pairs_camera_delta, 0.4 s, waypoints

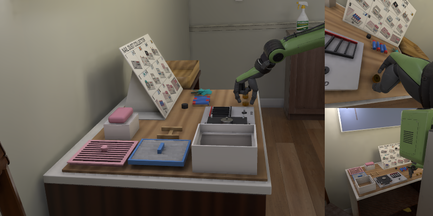R 322 -29 1467, 5 95 30, -80 -14 58, 22, tips 15 21 124, 15 72 125, 6 43 74, -10 40 66. Base. Camera 1238, -6 -95 -30

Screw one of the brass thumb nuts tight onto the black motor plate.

position x=+0 y=+5 z=+2 rotation rx=+0.0 ry=-0.1 rz=-0.1 grip=-2 thumb thumb_x=+0 thumb_y=+2 thumb_z=+0 index index_x=+0 index_y=-2 index_z=+0 middle middle_x=+0 middle_y=+0 middle_z=+0 ring ring_x=+0 ring_y=+0 ring_z=+0 | base forward=+0 left=+0 turn_left=+0.0
